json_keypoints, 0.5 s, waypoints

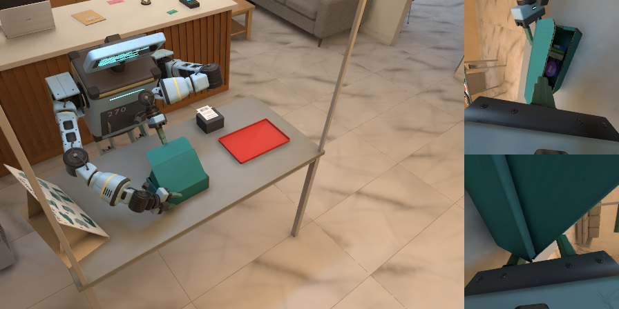R 618 -23 872, -6 80 -59, -2 59 81, 50. L 429 37 1056, 60 2 -80, -80 -3 -60, 0. Base. Camera 1580 -467 2178, -57 44 -70, 58 81 4
{"right": {"points": [625.3, -119.3, 942.7, 618.9, -43.5, 843.6, 617.7, -2.2, 899.8]}, "left": {"points": [356.8, 34.6, 1151.7, 420.7, 36.7, 1049.7, 436.7, 37.4, 1061.7]}, "base": [0.0, 0.0, 0.000]}

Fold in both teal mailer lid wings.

{"right": {"points": [624.8, -119.1, 940.9, 616.9, -43.3, 841.8, 615.2, -2.1, 898.0]}, "left": {"points": [344.2, 32.2, 1072.2, 414.0, 35.6, 974.1, 429.5, 36.2, 987.3]}, "base": [-0.2, 0.1, 0.000]}
